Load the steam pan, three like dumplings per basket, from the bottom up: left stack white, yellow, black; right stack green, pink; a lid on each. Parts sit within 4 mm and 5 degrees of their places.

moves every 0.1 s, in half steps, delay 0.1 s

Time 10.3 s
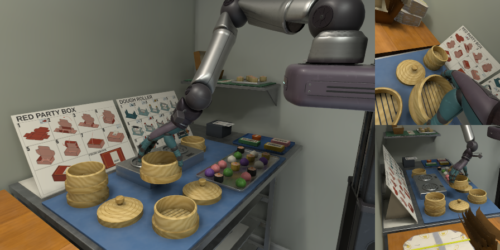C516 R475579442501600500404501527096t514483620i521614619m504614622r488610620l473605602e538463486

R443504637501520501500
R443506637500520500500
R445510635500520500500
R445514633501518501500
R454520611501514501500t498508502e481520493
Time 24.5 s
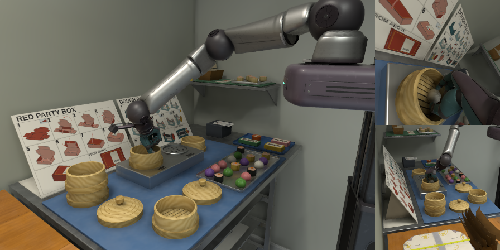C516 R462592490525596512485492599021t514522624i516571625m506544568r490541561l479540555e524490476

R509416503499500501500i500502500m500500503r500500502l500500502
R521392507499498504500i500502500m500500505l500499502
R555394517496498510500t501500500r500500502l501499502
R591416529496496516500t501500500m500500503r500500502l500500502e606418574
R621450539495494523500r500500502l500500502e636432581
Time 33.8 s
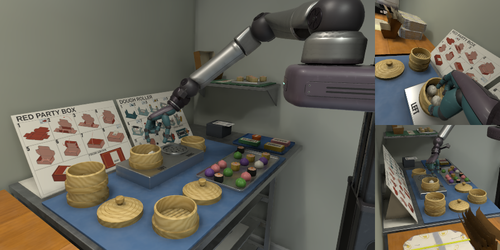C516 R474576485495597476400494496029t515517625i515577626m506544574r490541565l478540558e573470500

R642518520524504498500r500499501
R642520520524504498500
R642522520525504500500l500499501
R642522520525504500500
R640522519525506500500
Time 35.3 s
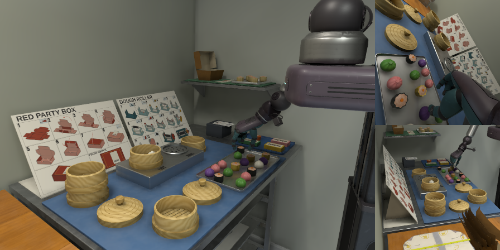C516 R556589500496596526400495504029t515517625i515577626m506543574r490540566l478539560e641471479

R584538514510502498500e522504480
R587556514508502500500e496502504
R564570509e469512529
R534576502e444526549
R511568500e440528551
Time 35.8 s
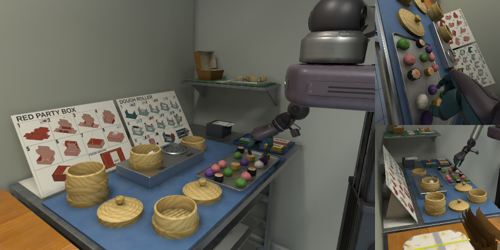C516 R572599503496595532400494505029t515517625i515577626m506543574r490540566l478539560e640473480

R501554499e444526543
R500532500
hold
hold
hold
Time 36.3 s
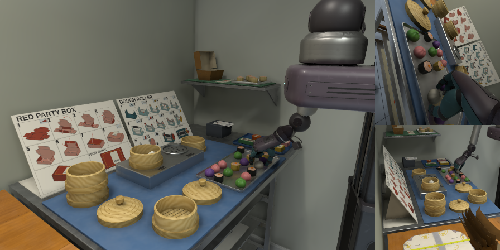C516 R572607503496595532400494505029t515517625i515577626m506543574r490540566l478539560e633477486

hold
hold
hold
R497500497
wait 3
Rt500501500i500498500
Rt500505500i500495500
Ri500494500
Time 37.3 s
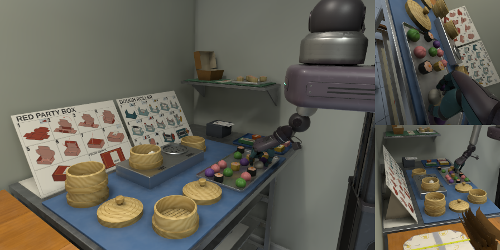C516 R572608503496595532400495505026t515518625i515575626m506543574r490540566l478539560e633477486

Rt500505500i500494500
Rt500505500i500494500
Rt500502499i500497499
Rt500504499i500495499m500500498r500501498l501501498
Rm500500497r500500497l501500497
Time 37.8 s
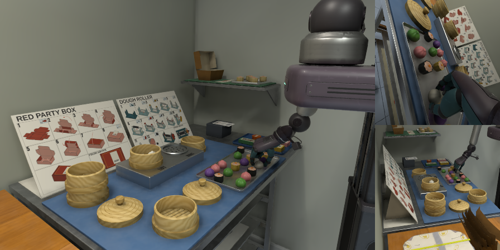C516 R572608503496595532400495505021t515521624i515571625m506544573r490540566l479539559e633477486

Rt500506499i500495499m500500497r500500497l501500497
R499490499i501495499m500500497r500500497l500500498e492486506
R499478499e479470513
R484456496500498500500e447444529
R460436495500496500500m500500499r500501499l500501499e433428532
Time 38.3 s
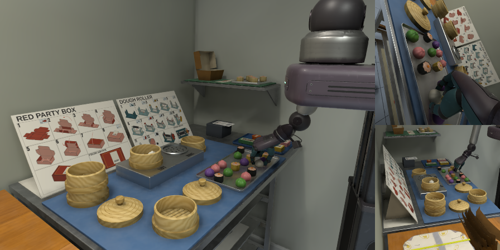C516 R572605503496595532400495505019t515522624i515570625m506544569r490540562l479539556e630473488

R428426491500490500500e424424533
R398430488500484500500e427440527
R377442484500478500500
R365454484500474500500
R360462484500474500500
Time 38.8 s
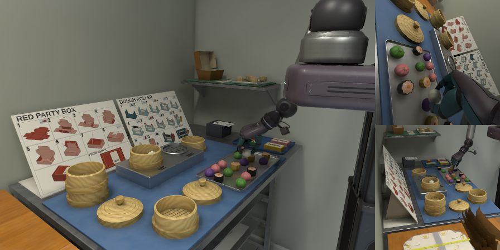C516 R552592501493595532400495493019t515523624i515570625m506544568r490541561l478540555e614461494

R358468483500474500500e404486524
R357472481500474500500e404488522
R357472481500472500500e407494516
R358474483501472501500e410498513
R358474483501472501500e417506509
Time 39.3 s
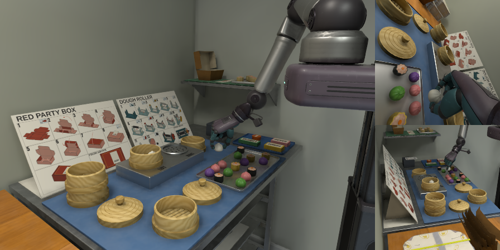C516 R526587498488595530403495476018t515523624i515569625m506544568r490541561l478540555e597459498

R358474483501474501500e437516508
R357474481500474500500e463544509
R357474481500472500500
R358472483500472500500
R361472488501474501500
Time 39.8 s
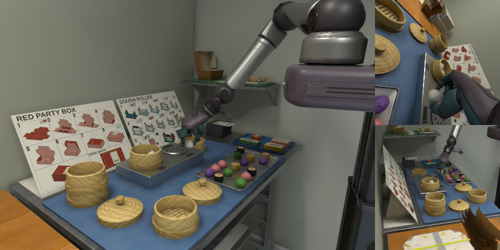C516 R496582495482595527410495458018t515523624i515569625m506544568r490541561l478540555e586465500

R361472488501474501500
R358480486499474501500
R357488481499474501500e412594488
R367508483499478501500e401588479
R379534484501482501500e398584471
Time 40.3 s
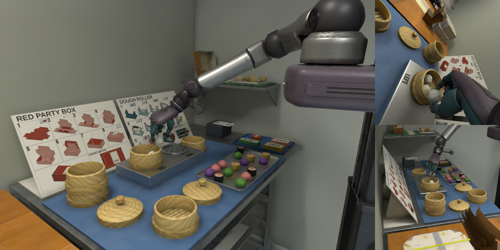C516 R466578492478595523419495442018t515523624i515569625m506544568r490541561l478540555e579488500

R412554488e416576469
R449564490t501503500
R480560495
R497552497
R501536499
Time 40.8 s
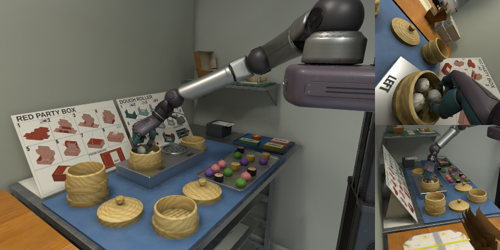C516 R452590490476595522423495437018t516523624i515569625m506544568r490541561l478540555e564505494

hold
hold
hold
hold
hold
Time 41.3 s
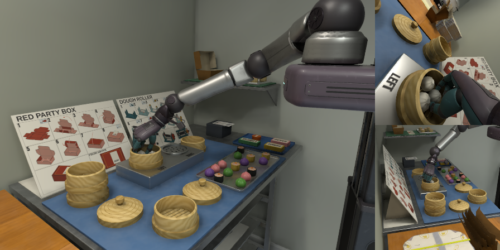C516 R452593491476594522423495437018t516523624i515569625m506544568r490541561l478540555e563507493

hold
R503498500
R504498499
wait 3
Ri500497500
R501496499t500501500i500499500
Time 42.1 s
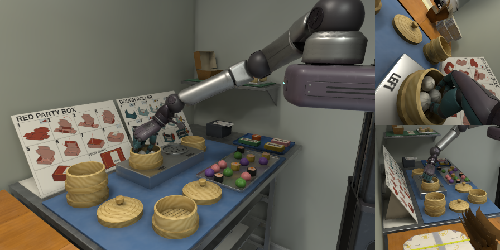C516 R452593491476594522423495437018t516523624i515569625m506544568r490541561l478540555e564506494

R501494499t500499500i500501500
R501490499t500496500i500503500
R501474499t500494500i500505500
R500454497i500506500m500500503r500500502l500500502
R494422489496506499500m500500504r500499503
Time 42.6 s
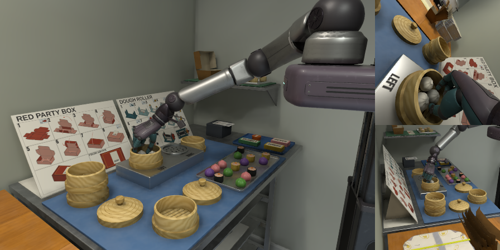C516 R452590491476594522423495437025t515518624i515574625m506544569r490541561l478540555e564505494

R483400478493514496500m500500504r500499503e485406519
R462398453489524495500m500500503r500500502l500500502e452386509
R445416427486534492500r500500502e416374492
R427446405481540490500
R420472395480542489500l501499501
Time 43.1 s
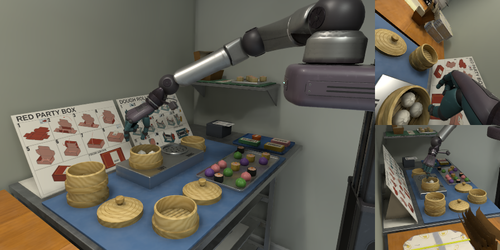C516 R445572481483597518413494451028t515517624i515577625m506543574r490540566l478540559e553481495

R416492391480544489500
R416502391481544490500
R415508393481544490500
R415512393481544490500
R417518395483544492500
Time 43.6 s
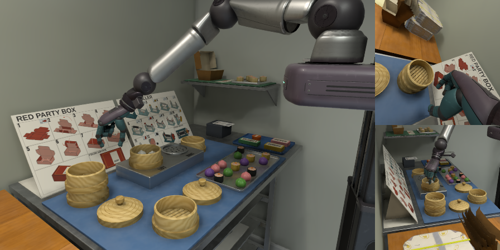C516 R429573461494599509403497477029t515517624i515577625m506543574r490540566l479539559e527465479

R422524400484540493500
R438530421489530495500
R458532443491518497500
R478524471
R493514487
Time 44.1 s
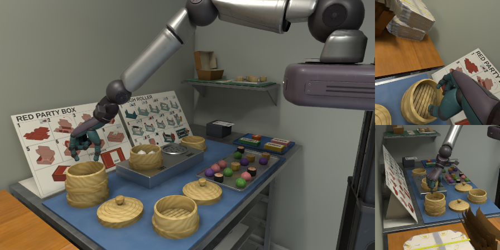C516 R415579443500600500400500500029t515517624i515577625m506543574r490540566l479539559e507467455

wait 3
R503498500
hold
hold
R504498501
hold
hold
Rt499498500i500503500m500500501
Rt499486501i500517498m499504513r500500506l500499502
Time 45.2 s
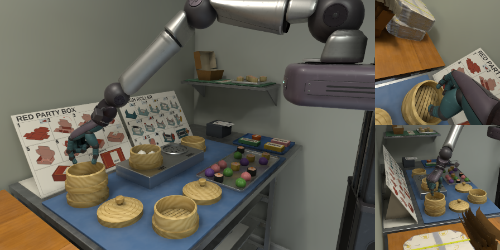C516 R415580442500600500400500500029t515517624i515577625m506543574r490540566l479539559e507467454

Rt497469497i502532494m498527535r498508527l501498514
Rt498459488i505540487m498565537r494544547l497520540
Rt501464483i505533485m499577518r494579533l492562538
Rt502477485i504521488m500553499r497573510l488583507
Rt502491492m500523493r504546491l493562483
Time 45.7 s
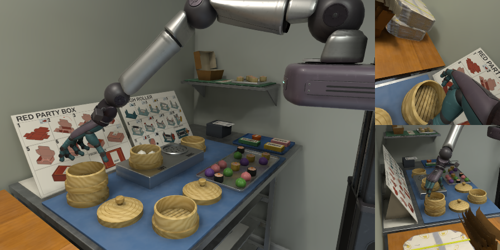C516 R415580442500600500400500500096t514471613i520624611m504615615r483600616l473580606e507467454

Rt501496496m500510495r504519491l499526481
Rt500499498r503508495l501507492
R503506500t500504504i500493506m500497504r501496504l503495505
R504522501i500493505m500496504r500496504l502495505
R504538501t500504504i500493505m500495504r500495504l502495505
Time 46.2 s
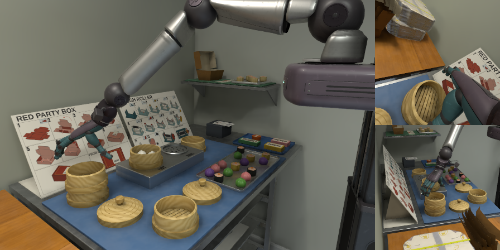C516 R415581442500600500400500500096t515466609i521626611m504627611r488627608l471619590e506468454

R504546501t500504503i500494505m500495504r500495504l500494505
R503544500m500495504r500495504l500495504
R503540500t500503502i500494504m500495504r500495504l500494504
R503530500t500503502i500492505m500495504r500495504l500491506
Rt500504502i500493504m500495504r500495504
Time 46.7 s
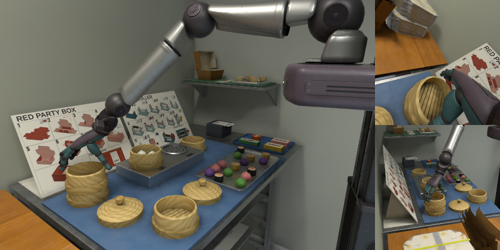C516 R415590443500600500400500500096t515472614i521617618m504620617r488620614l473606601e506476453

Rt500504503i500494504m500494504r500494504l499496503
Rt500505503i500499500m500494503r500493504l500496502
Rm500494503r500493503
Rt500499499m500495503r500494503l500499501
Rm500495503r500495502l500499501
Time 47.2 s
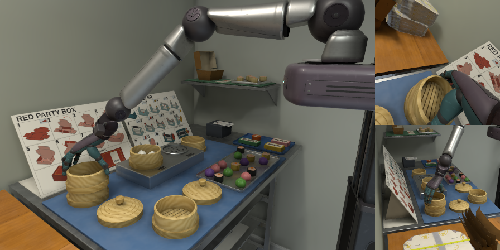C516 R415591443500600500400500500096t515478618i521613620m504611623r488609620l472598605e505477453

Rt500504502i500499501m500500499r500498501l500506497
Rt500512505i500496502m500500499
Rt500516505i500493502m500498499
Rm500495501r500497501
Rt498509502i499491503m500493501r500495501
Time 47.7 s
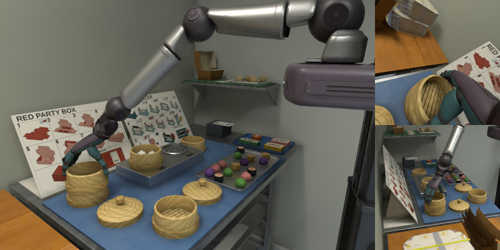C516 R415591443500600500400500500096t516482620i522613620m504612622r487609621l472604603e505477453

hold
hold
R503486500t497507502r501496501
R504472501
R509446508501502501500e504450504
R517426517500506500500
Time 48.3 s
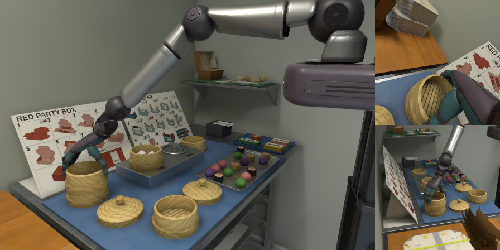C516 R415589443500600500400500500096t516483620i521613620m504612622r487609621l472604602e506473453

R539420540500514500500t497507501r501495501
R562428562500522500500
R582444582500528500500
R591458593500532500500
R595468600500532500500t496506501r501496501
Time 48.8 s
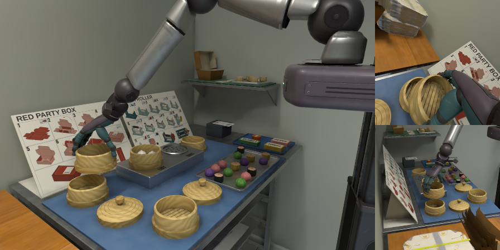C516 R423576451500600500401500510096t515483620i521613620m504612622r487608621l472604602e506455448

R595474603500534500500
R597480604501532499500
R595486603501532499500
R595494600501530499500
R589500594500528500500e504496510
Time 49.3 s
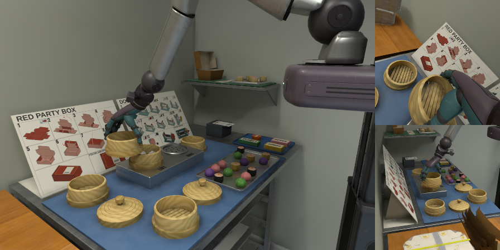C516 R442571472500600500405500533096t514483620i521612620m504612622r487608620l472604602e507444439

R574510576500522500500t498505501i499491503m501492502e500508511
R553518554
R530516529
hold
hold
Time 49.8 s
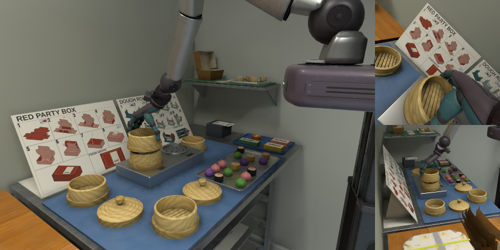C516 R456574486500600500411500545096t514482619i521611620m504611623r487608621l472604602e507445441

hold
hold
R501504499
R501510499
R501518499t499506502m501494501r501495502
R501522499
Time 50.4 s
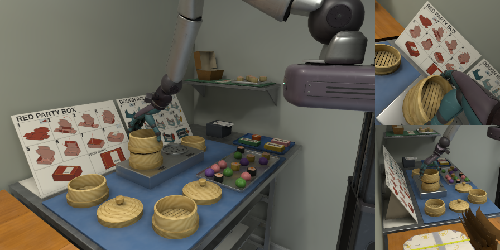C516 R456575487500600500411500545096t514482619i521611620m504611623r487608621l472604602e507446441

R501520499
R501514499r501494502
R503508500
hold
hold
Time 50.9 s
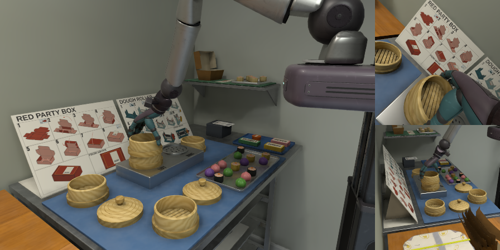C516 R456578486500600500411500545096t515481620i521611620m504611623r488607622l472604602e505449441

R503500500t499505501i499494502m500495501r501495501
R503498500t500502501i500498501m500498501r500498500
R503496500t500499499i500501499m500501499r500501499l500501499
R503494500t500497498i500503498m500503498r500503498l500503498
R500488500t500495497i500505496m500505496r500505497l500505496
R500480500t502491495i500510493m500510493r500511493l500513490
R503462500t497494496i500506496l499511491
R503446500t498497498m500504497r500509494
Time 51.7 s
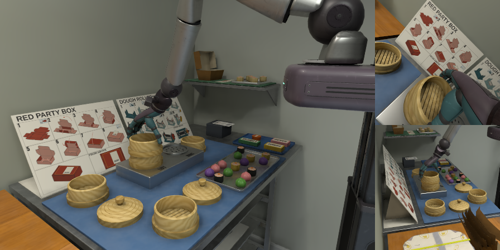C516 R456577486500600500411500545096t516475616i522618616m504618618r487614617l472611597e506448441

R503438500t499500499l500502498
R503444500
R503464500
R503480500
hold
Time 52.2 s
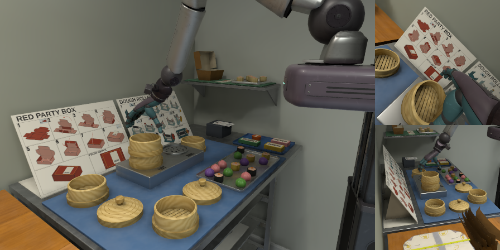C516 R456566486500600500411500545096t514473614i522621614m504622615r487623611l472618592e511438443

hold
hold
hold
Rt501501501i499498502m500493502r500498501
Rt501505504i496494506m500463502r500476506l500493506
Rt501510507i495489508m501434483r501437495l502463515
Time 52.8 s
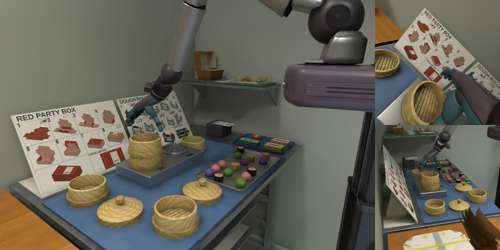C516 R456566486500600500411500545096t515474615i520619617m504607618r487615614l472616594e511438443

Rt497513507i495487507m502437462r502427468l506431498
Rt501510505m502464461r502450452l507434464
Rt501506503i499495502m501488477r502482463l504465454
Rt501502501m500497491r501497487l501493472
Rr500500498l500500491
